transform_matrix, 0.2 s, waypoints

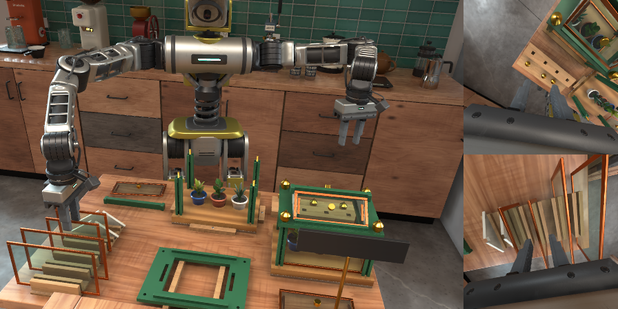R 571 -364 133, 0 0 -100, 97 -24 0, 30. L 419 391 281, 0 0 -100, 20 -98 0, 36. Base. Camera 1379 -76 735, -88 12 -46, 11 99 5
right matrix: 0.242 0.970 0.001 0.571 0.970 -0.242 -0.004 -0.364 -0.003 0.002 -1.000 0.133; gripper: 0.030
left matrix: 0.981 0.195 -0.002 0.419 0.195 -0.981 0.001 0.391 -0.002 -0.001 -1.000 0.281; gripper: 0.036
base: 0.000 0.000 0.000

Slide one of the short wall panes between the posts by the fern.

right matrix: 0.241 0.970 0.002 0.572 0.970 -0.241 -0.003 -0.363 -0.003 0.002 -1.000 0.118
left matrix: 0.981 0.195 -0.002 0.419 0.195 -0.981 0.001 0.391 -0.002 -0.001 -1.000 0.280
